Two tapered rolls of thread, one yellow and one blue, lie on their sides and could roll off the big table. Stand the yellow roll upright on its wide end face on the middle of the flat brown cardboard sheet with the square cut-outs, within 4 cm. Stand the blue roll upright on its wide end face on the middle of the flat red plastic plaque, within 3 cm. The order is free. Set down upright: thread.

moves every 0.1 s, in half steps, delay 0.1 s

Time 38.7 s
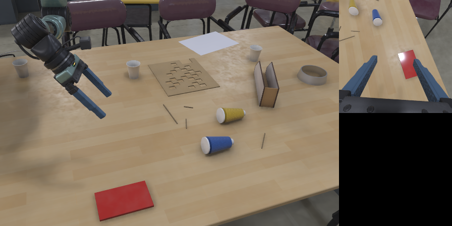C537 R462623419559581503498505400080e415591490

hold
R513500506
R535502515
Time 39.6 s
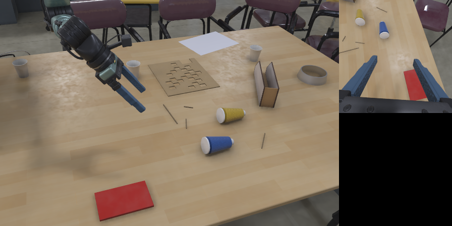C537 R488625431561579507507504400080e417591492

R600508545499488492500
R602506544499488492500
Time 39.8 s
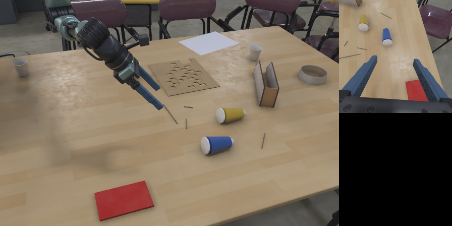C537 R499626435563577510512503401080e418591491

R602506544499488492500
R602506544499486492500
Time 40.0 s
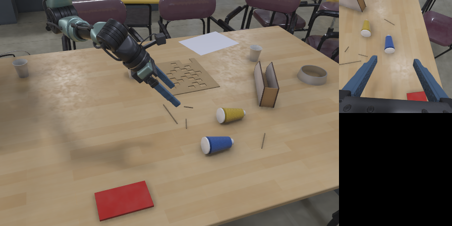C537 R508627439564576512516503401080e420591489

R602508542499486492500e530488457
R602506542499488492500e535484454
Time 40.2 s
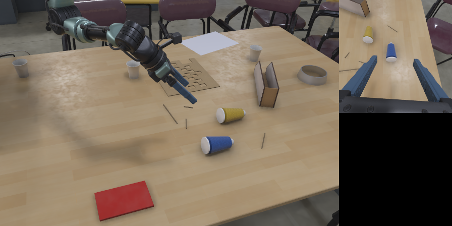C537 R519628444565574515521502402080e423590485

R598506541501490494500e542480457
R594506542501490494500e548476460
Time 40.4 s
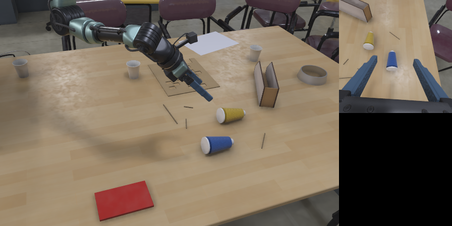C537 R533629450566573519527501404080e427588480

R578506532499492496500
R558504523
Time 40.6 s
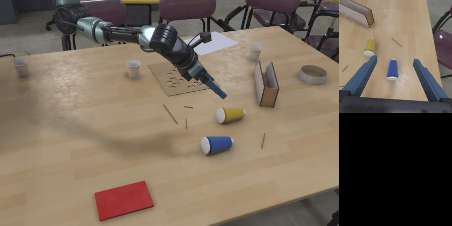C537 R543630454566572522531501405080e432586475

R534500513500500498500
hold
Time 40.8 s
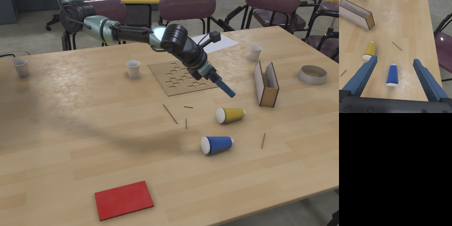C537 R549630457566571522532500405080e437583472

hold
hold
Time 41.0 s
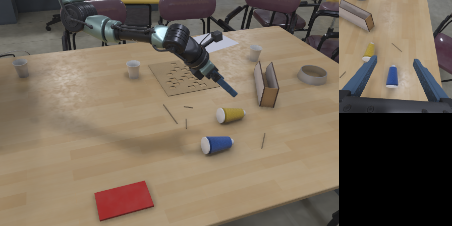C537 R550630457567571522531500405080e438583472

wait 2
R500502500
R500508500e500508500
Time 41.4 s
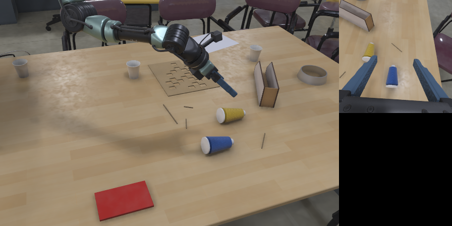C537 R550630456567571522531500405080e438583472

R500518502e500520500
R500530500e500530498
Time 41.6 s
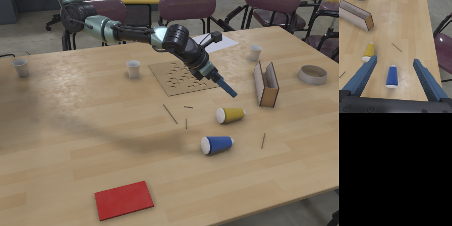C537 R550630456567571522531500405080e438583472

R500540500e500538500
R500548500e500542500
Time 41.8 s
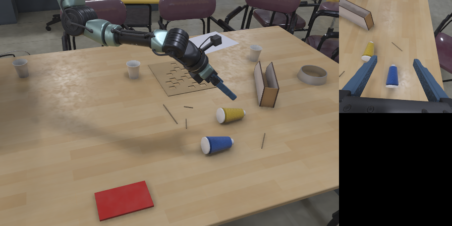C537 R550634456567571522531500405080e438587472

R500550500e500542500
R500544500e500540500
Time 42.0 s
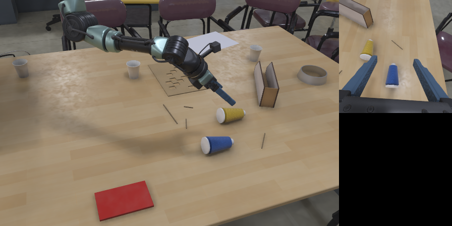C537 R549640457567571522531500405080e438591472

R502540500e500540500
R500540500e500542500
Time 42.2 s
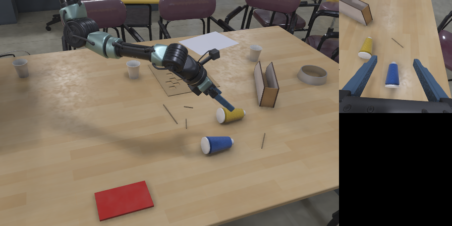C537 R550645456567571522531500405080e438596472

R500540500e500542500
R500542500e500542502
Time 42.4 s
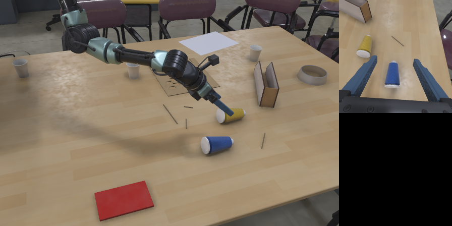C537 R550649456567571522531500405080e438600472

R500542500e500542500
R500544500e500542500
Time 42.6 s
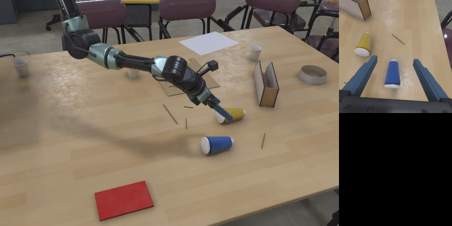C537 R550654456567571522531500405080e438605472

R500540500e500542500
R500540500e500542500
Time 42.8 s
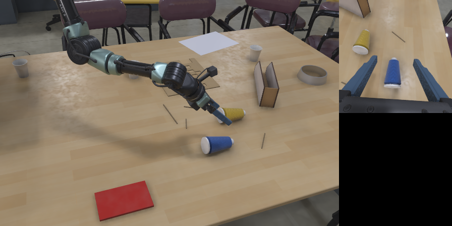C537 R550657456567571522531500405080e438610472

R500542500e500542500
R500540500e500542500
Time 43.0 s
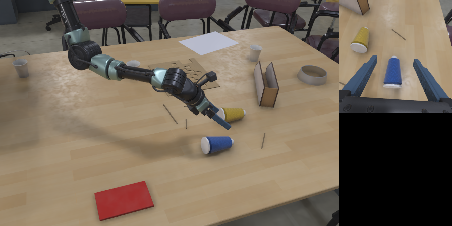C537 R550663456567571522531500405080e438614472

R500540500e500542500
R500536500e498542500
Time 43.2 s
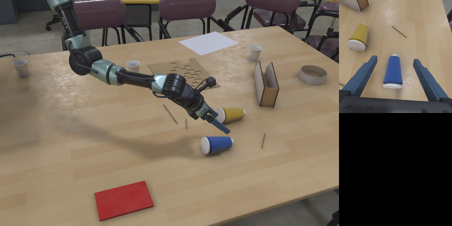C537 R550668456567571522531500405080e438619472

R500528500e498540498
R500516500e500524500
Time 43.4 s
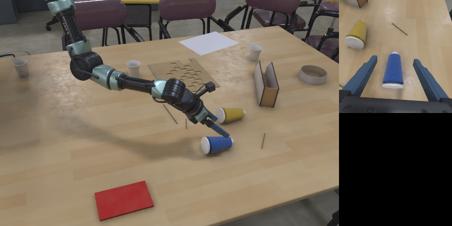C537 R550672456567571522531500405080e438624472

R500504500
hold
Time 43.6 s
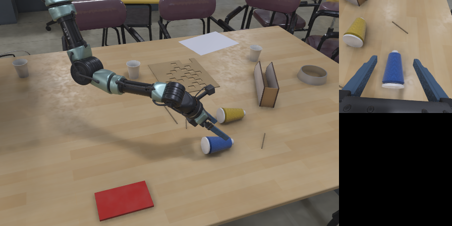C537 R550674456567571522531500405080e438627472

hold
hold
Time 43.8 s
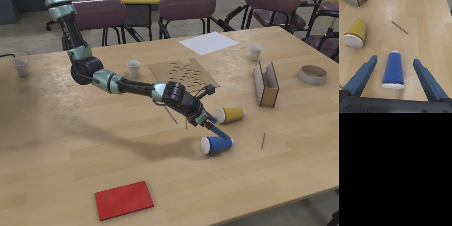C537 R550674456567571522531500405080e438627472

R502518500500500500496
R504538501500500500485
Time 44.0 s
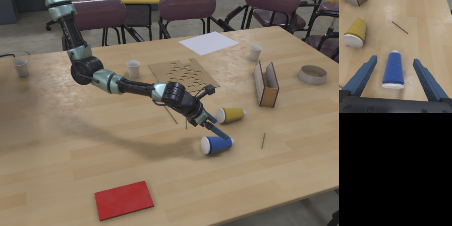C537 R550674456567571522531500405080e438627472

R509552503
R511560502500498498500
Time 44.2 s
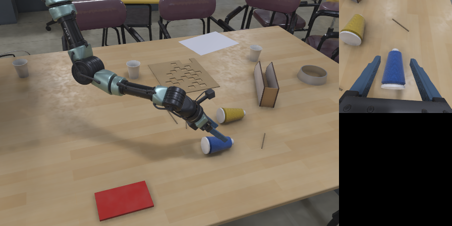C537 R550679457567571522531500405065e438626472

R511556502
R509544503500500500500
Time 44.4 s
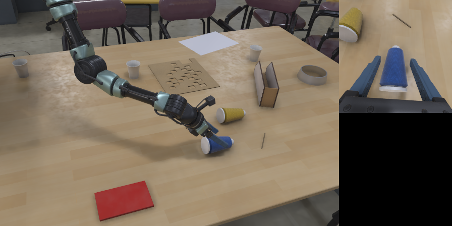C537 R552686457567570523532500405065e441626472

R505532503
R502522502
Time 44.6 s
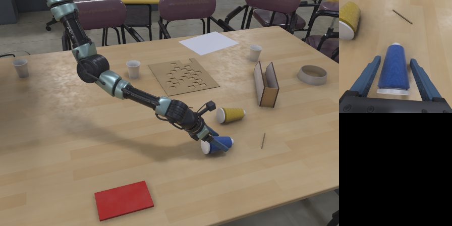C537 R552690457567571523532500405065e443624472

R502512500
hold
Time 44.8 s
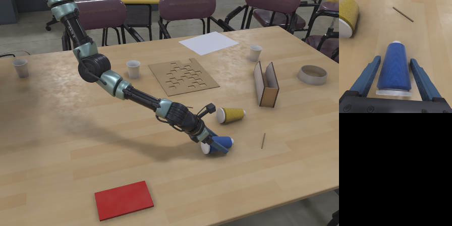C537 R553692458567571523532500405065e444624471

hold
R500500500500500500460
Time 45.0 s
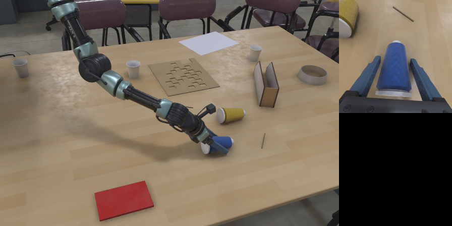C537 R553692458567571523532500405065e444624471

R500502500500500500460
R500500500500500500460
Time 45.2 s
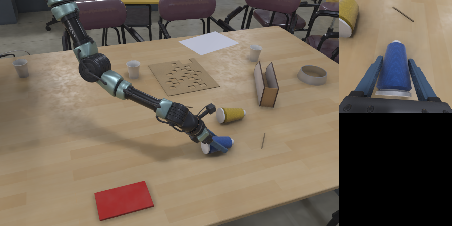C537 R553693458567571523532500405049e444624471

R500500500500500500490
R500498500500500500490
R498482498500500500490
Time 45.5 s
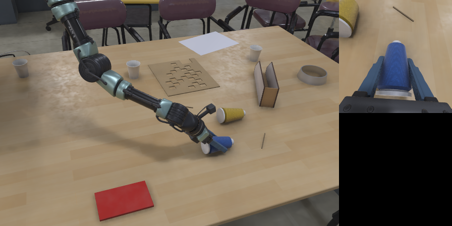C537 R553693458567571523532500405048e444624471

R493462497
R479448495500490500500
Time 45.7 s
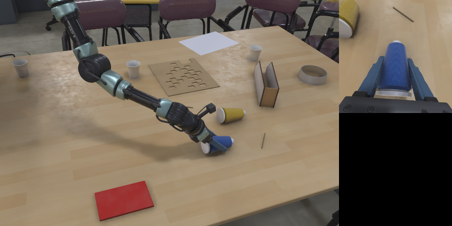C537 R553692458567571523532500405048e444624472

R460444490500478500500e473504484
R443460483500470500500
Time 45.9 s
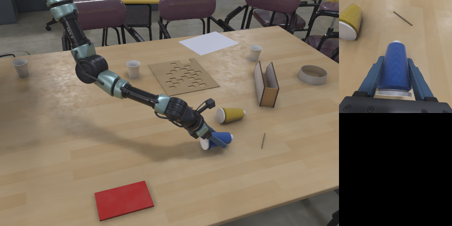C537 R551685457566571524535500406048e441625472

R430482479502466500500
R424494480502464500500
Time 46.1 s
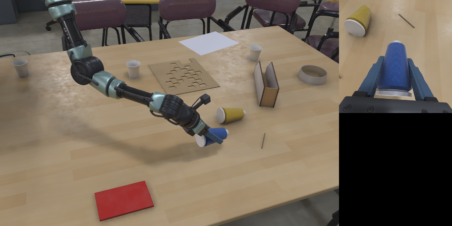C537 R544681455563571531544499410048e438626470

R422498478500462500500
R421500476500462500500
